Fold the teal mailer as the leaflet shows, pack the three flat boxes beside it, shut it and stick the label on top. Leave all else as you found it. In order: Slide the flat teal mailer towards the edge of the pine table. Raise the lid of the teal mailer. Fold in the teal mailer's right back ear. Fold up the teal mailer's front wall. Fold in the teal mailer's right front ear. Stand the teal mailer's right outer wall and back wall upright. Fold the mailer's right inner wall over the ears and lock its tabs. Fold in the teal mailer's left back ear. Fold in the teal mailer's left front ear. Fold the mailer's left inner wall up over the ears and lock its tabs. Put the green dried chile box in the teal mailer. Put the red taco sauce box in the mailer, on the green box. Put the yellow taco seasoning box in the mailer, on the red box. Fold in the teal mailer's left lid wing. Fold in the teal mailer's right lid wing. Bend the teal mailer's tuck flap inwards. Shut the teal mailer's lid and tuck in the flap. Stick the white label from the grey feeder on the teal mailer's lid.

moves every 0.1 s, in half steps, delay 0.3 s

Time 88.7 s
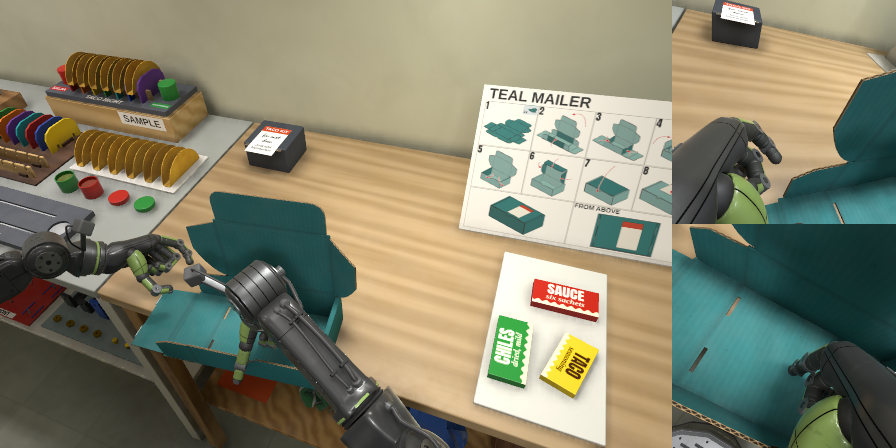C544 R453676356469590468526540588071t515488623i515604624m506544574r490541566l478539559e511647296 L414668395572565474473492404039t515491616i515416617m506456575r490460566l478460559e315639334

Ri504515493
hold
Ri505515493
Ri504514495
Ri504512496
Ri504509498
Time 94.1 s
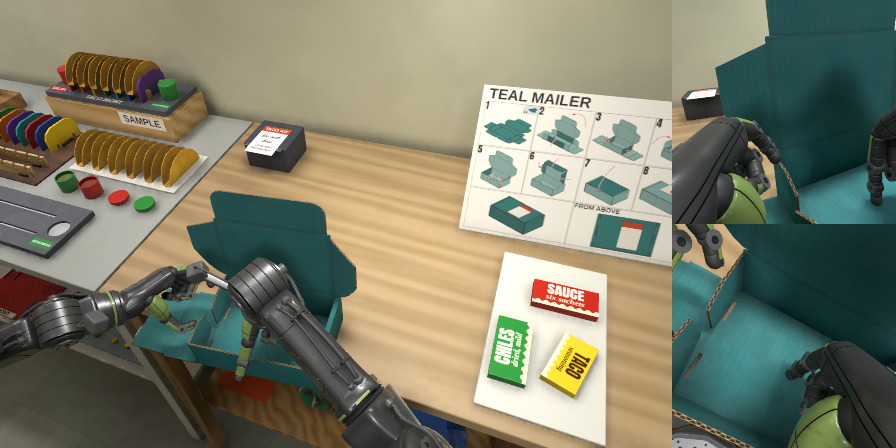C544 R454676357469590469526540588068t515487623i515598625m506544574r490541566l478539559e511646296 L430668378569572508467541415040t515491616i515416617m506456575r490460566l478460559e317651323

L532508465474498515500
L522508464474498515500
L513508468480500512500t502500500
L505504482487500507500
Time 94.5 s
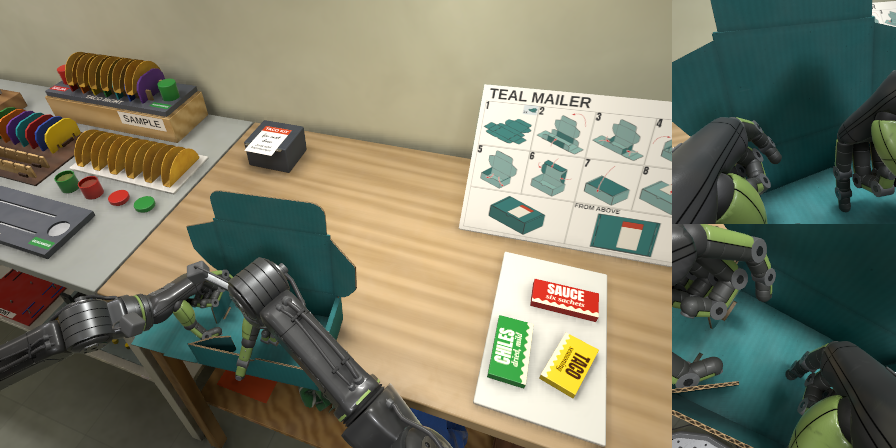C544 R454676357469590469526540588068t515487623i515598625m506544574r490541566l478539559e511646296 L440669373563578503465531412040t514491616i515416617m506456575r490460566l478461559e330659326

Lt502501500
Lt502502500
hold
Ri500499500 Lt502503500
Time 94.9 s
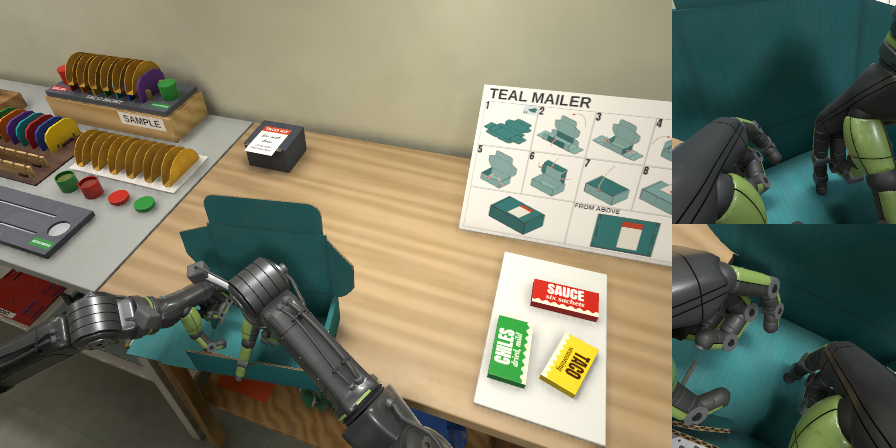C544 R454677357469590468526540588066t515487623i516593626m506544574r490541566l478539559e511646296 L443671368557582493464517408038t514489616i515416617m506456575r490460566l478460559e335660329

Rt500501500
Lt502503500
Ri500499501 Lt502503500
Lt502503500
Lt502503500
Ri501500500
Ri500501499
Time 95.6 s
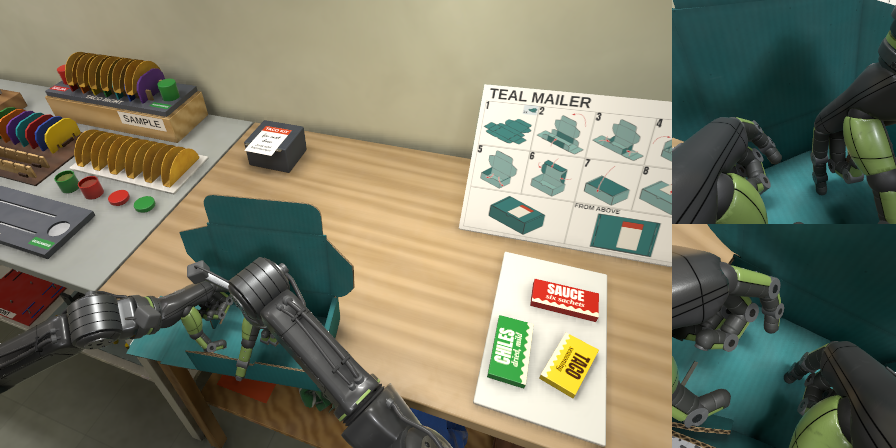C544 R454677357469589468526540588065t515488623i516593626m506544574r490541566l478539559e511646296 L443671368557582493464517408039t515490616i515416617m506456575r490460566l478460559e335660329

Ri500503499
L497486496503496499500t503510507i500490509
R499518486487496502500i500503500 L492464493505492496500t498523506i500479507e497498501
R498512487487492502500 L479454493505490496500t502524503
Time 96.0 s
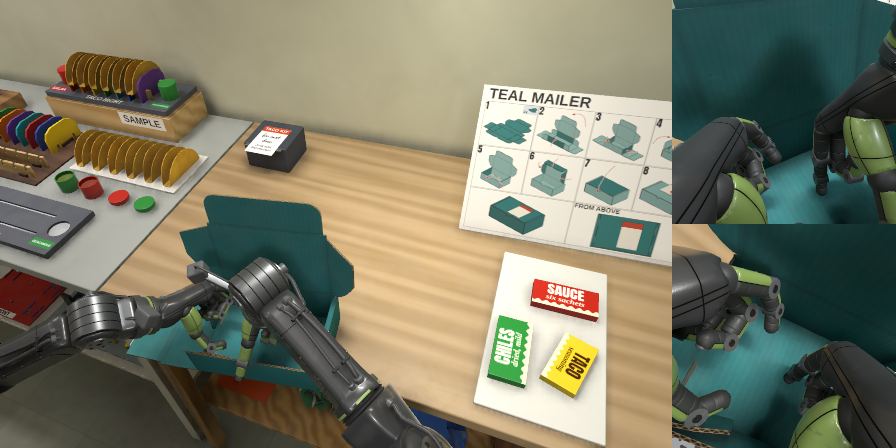C544 R454677357469589468526540588065t515488623i516593627m506544574r490541566l478539559e511646296 L443671368557582493464517408040t515491616i515416617m506456575r490460566l478460559e335660329

R497508489490488501500 L458458502502494496500t499515498
R497506489492490502500i501503499 L433472502501496498500t503510497
R497504489 L408486498501496503500t500505498
R496502491i501503499 L398500495502494505500t499498501
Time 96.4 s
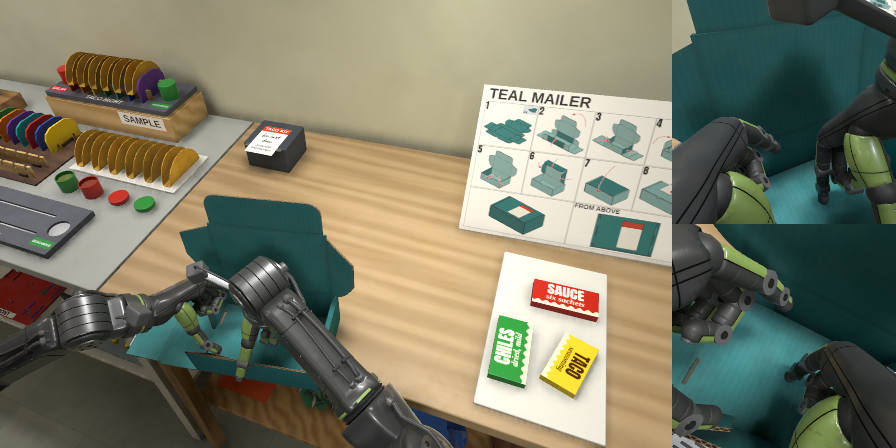C544 R454676356470589466523542588066t515488623i515595626m506544574r490541566l478539559e511646296 L441665367559581497469520407065t516507624i515396624m506456575r490460566l478461559e334659330

Ri502502500 L403514498501496507500t498496502
Ri502500500 L415532506500496509500e421424466
R498504495 L426552515499498511500t499499501
Ri502499500 L445562518498498508500
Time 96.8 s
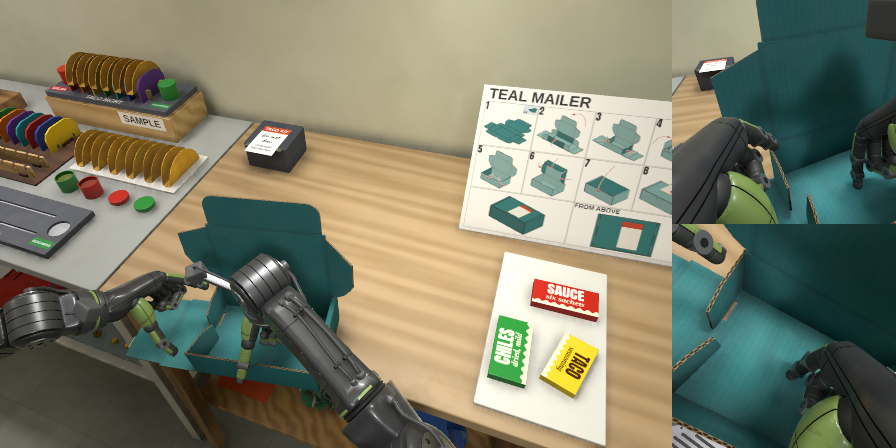C544 R453676356471588463520543588068t515488623i515599625m506544574r490541566l478539559e511646296 L423662367558582500472520406075t517515621i515395624m506456575r490460566l478461559e316649324

Ri502498501 L468562512
Ri502497501 L486548513
L496530516
R500504496496500500500i501497501 L502516522501502503500
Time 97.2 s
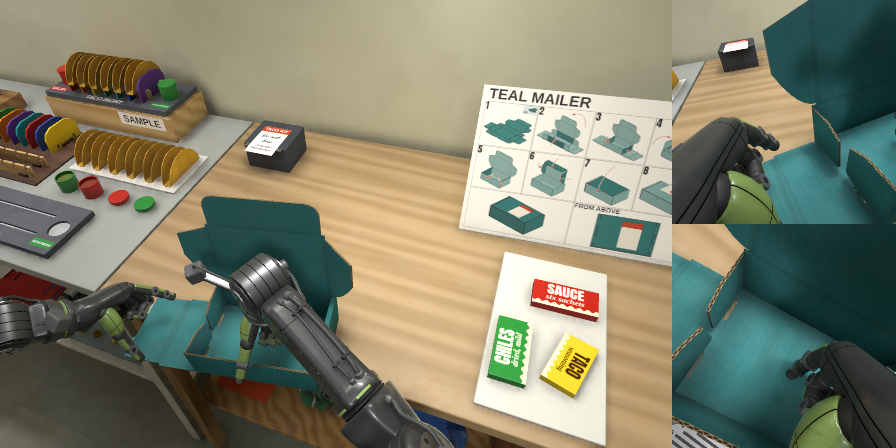C544 R453676355471588463520544588068t515488623i515599625m506544574r490541566l478539559e511646296 L406672370553585500472517406072t515513623i515395624m506456575r490460566l478461559e303636318

R501502503496504500500i501497501 L509506525501504503500
R502504508496506503500i500497501 L509500530500506500500
R503504511496506503500 L511498531501508498500t500496501
R503502511497508501500 L511498531502508501500t500495502
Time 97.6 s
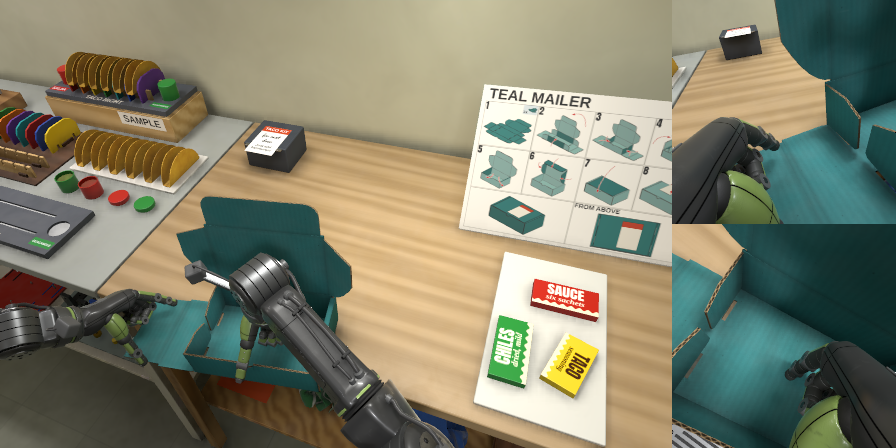C544 R453676356471588463520544588067t515488623i516597626m506544574r490541566l478539559e511645297 L405680374552585500472517406074t515514622i515395624m506456575r490460566l478460559e304638317

R503502511497508501500 L512500529502508501500t500494502
R503504511499506502500i501501500 L509498525500506500500t500494502
R502504508499506502500i501503499 L503498520501506498500t500493502
R501506503i501504499 L490496510503502499500
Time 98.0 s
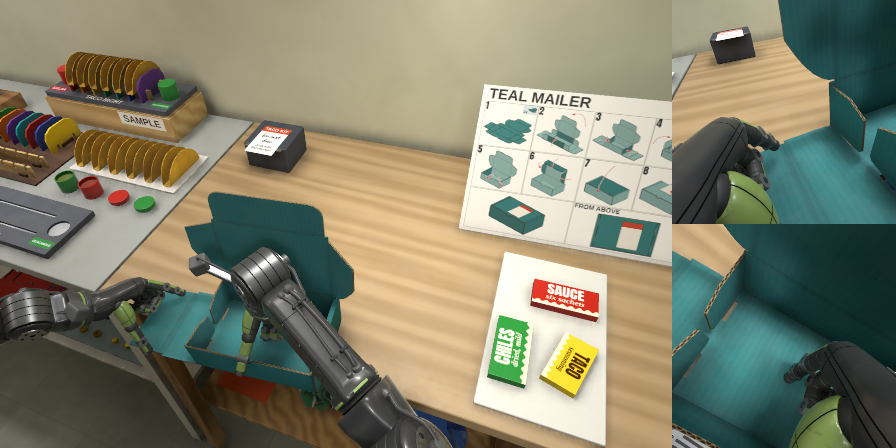C544 R454676359469588464525544586065t515488623i516593627m506544574r490541566l478539559e510645298 L406680381552586497467517407075t515516622i515395624m506456575r490460566l478461559e306637323

R501508498497502501500i500505499 L473492504504494497500t499494502
R499510493i500506499 L460488503506486494500
L454486509507480490500t499500500
R500514491i500507499 L452486513510476490500t500503499
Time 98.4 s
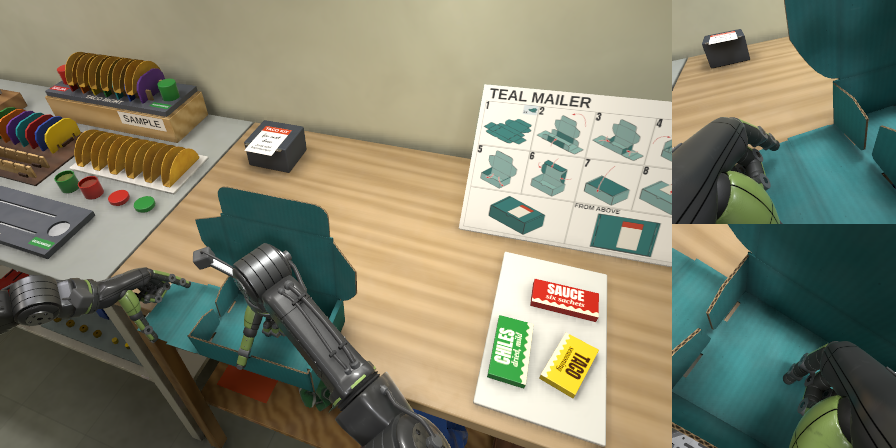C544 R454676361467588465528544585065t515488623i516592627m506544574r490541566l478539559e509645299 L406680385552585495463517409071t516511623i515395624m506456575r490460566l478460559e307636326

L453486516509474491500t500504499
R500516491i500507499 L464490512507480492500
Ri500508498
L499498502
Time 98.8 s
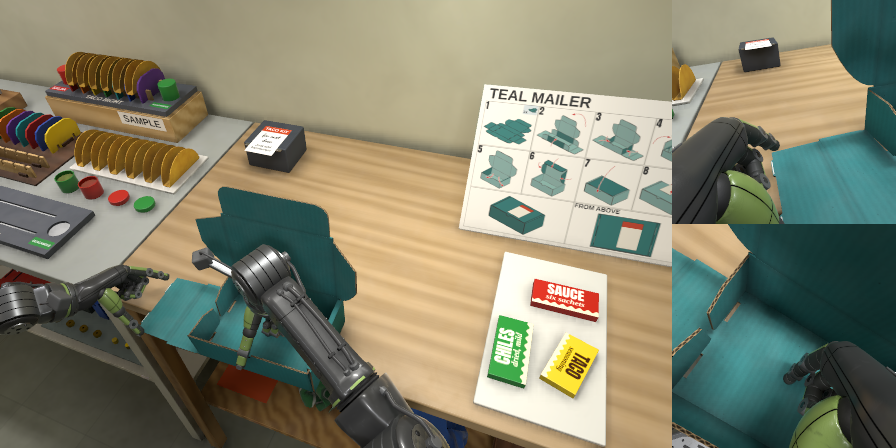C544 R454676361467588466528543586065t515488623i516592627m506544574r490541566l478539559e509645299 L397677388557582507477524406069t515509624i515395624m506456575r490460566l478461559e302633318

Ri500509498
Ri501509498
hold
hold
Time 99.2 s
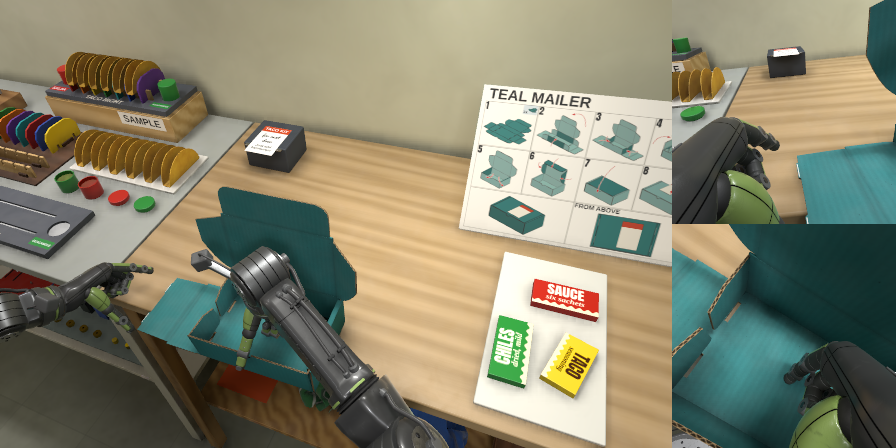C544 R454676361467589467528543586065t515488623i515593626m506544574r490541566l478539559e509645298 L392676390559580514486527405072t515512623i515395624m506456575r490460566l478460559e300635314

Ri500508499 L502500501
hold
hold
Ri501509498
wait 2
Ri501510498
Ri501509498
hold
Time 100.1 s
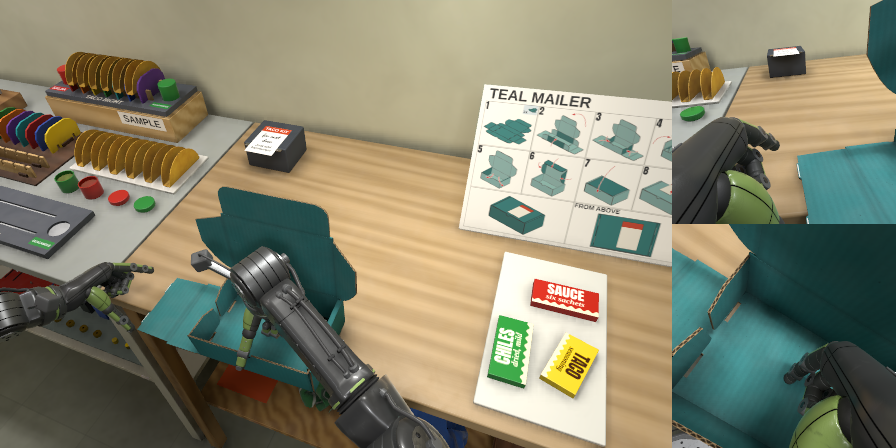C544 R454676361467589467529542586065t515488623i516593626m506544574r490541566l478539559e509645298 L392676390559580514486527405072t515512623i515395624m506456575r490460566l478460559e300635314

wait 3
Ri500508499
hold
hold
Ri500507499 L494500515509492496500
L482502533519482490500
L485516528517482489500
Ri500508498 L499528511511488492500e533564461
Ri501509498 L517530498507494495500e531554471
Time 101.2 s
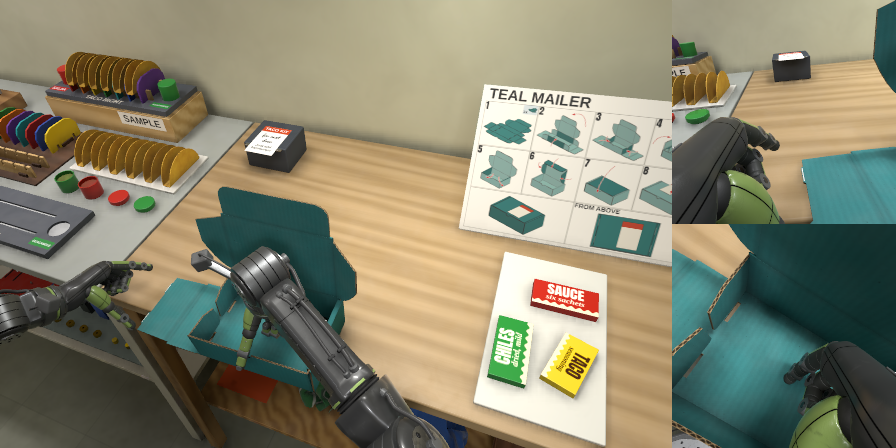C544 R454676361467589467528542586065t515488623i516592626m506544574r490541566l478539559e509645298 L391676392560578520490532406072t515512623i515395624m506456575r490460566l478460559e301637312

L524522493505496496500e529542479
Ri501508499 L526500494496498498500e516518500
L522478498487498500500e499490522
L521458500478496499500t503500500e486468547
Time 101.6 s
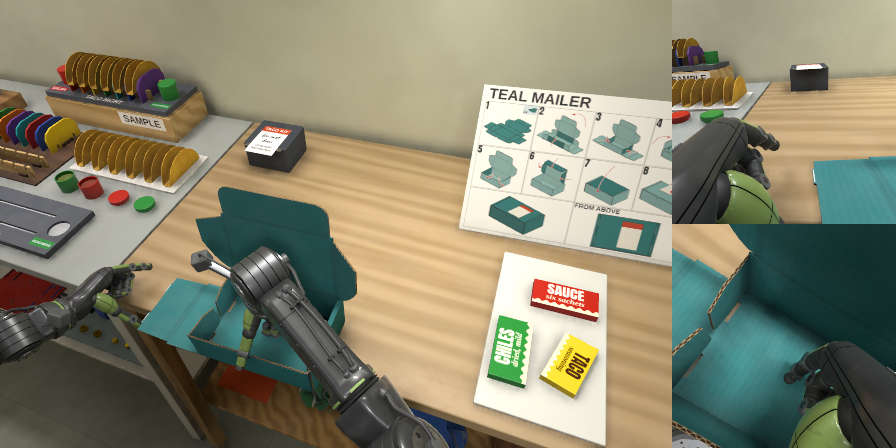C544 R454676361467589467528542586065t515488623i516593626m506544574r490541566l478539559e509646298 L391682395562572531500540408072t515512623i515395624m506456575r490460566l478460559e308651304

L522444501469494499500t506500500
Ri501508498 L532440499465498497500t508500501
Ri501509498 L544440499463502496500t508499501
L555446495464510494500t508498501
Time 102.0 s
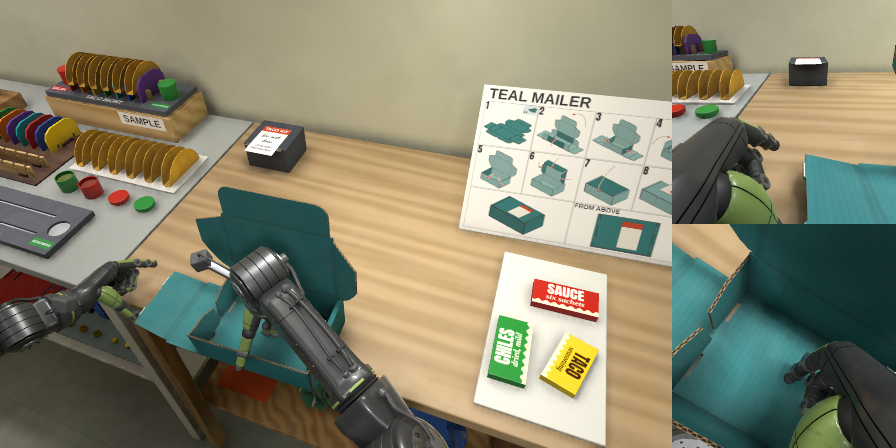C544 R454676361468589467529542586065t515488623i515593626m506544574r490541566l478539559e509645298 L395676394562575524502529404073t509513622i515395624m506456575r490460566l478461559e308650308

Ri501508499 L562456490468516492500t506498501
L562468486472520489500t504498501
L561480480474520488500
Ri500509498 L555496478479520484500
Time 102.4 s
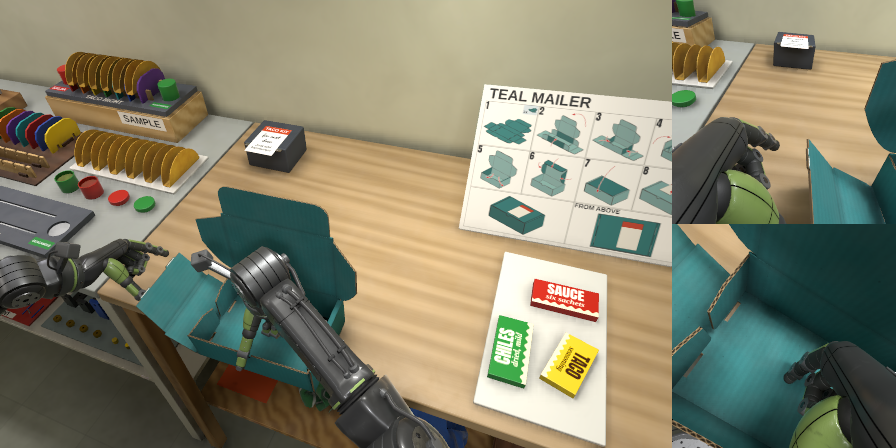C544 R454676361467589467529542586065t515488623i516593626m506544574r490541566l478539559e509646298 L404665393566576501498503400073t517513622i515395624m506456575r490460566l478461559e309642323

Ri500510498 L548508478481518476500
L543514480482516474500
L540514481483516477500t500501499
Ri500511497 L537510486479512489500t498501499
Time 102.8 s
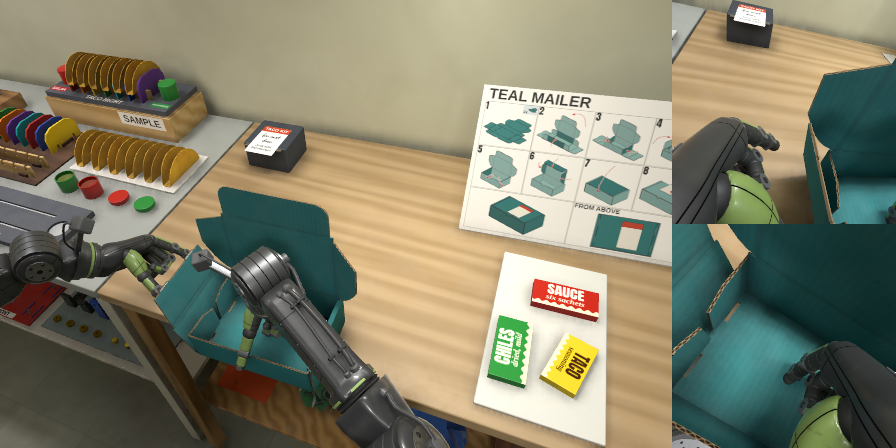C544 R454676361467589467529542586065t515488623i516592627m506544574r490541566l478539559e509646298 L417662388572566478482487403070t519511624i515395624m506456575r490460566l478460559e316643331

L532504492472508505500
Ri501512497 L531500494470504513500t500501500
Ri501510498 L528498495472500514500
Ri501509499 L521498495477486513500t501500500
